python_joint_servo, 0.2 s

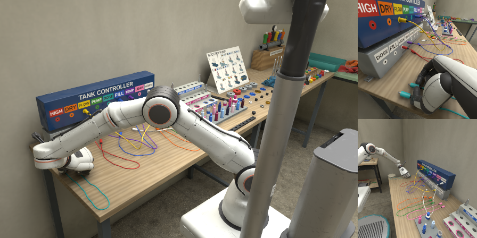R joints -46 49 76 -74 83 140, 679 358 -1, 51 6 -86, 13 -99 0, 0, tips 25 52 154, 27 79 156, 9 62 100, -14 57 90, -30 56 81. Torso joints 473. Base. Camera -294 652 746, 66 -60 -46, -65 -76 6
arm.servo_j([-0.803, 0.856, 1.322, -1.298, 1.444, 2.447])
arm.gripper.move(0.000)
arm.move_thumb(0.025, 0.052, 0.154)
arm.move_index(0.027, 0.079, 0.156)
arm.move_middle(0.009, 0.062, 0.100)
arm.move_ring(-0.014, 0.057, 0.090)
arm.move_little(-0.030, 0.056, 0.081)
torso.move(0.473)
base.move(0.000, 0.000, 0.000)

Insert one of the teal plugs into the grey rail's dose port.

arm.servo_j([-0.806, 0.834, 1.334, -1.300, 1.457, 2.435])
arm.move_thumb(0.026, 0.063, 0.149)
arm.move_index(0.029, 0.068, 0.150)
arm.move_middle(0.010, 0.062, 0.096)
arm.move_ring(-0.014, 0.057, 0.087)
arm.move_little(-0.029, 0.057, 0.078)
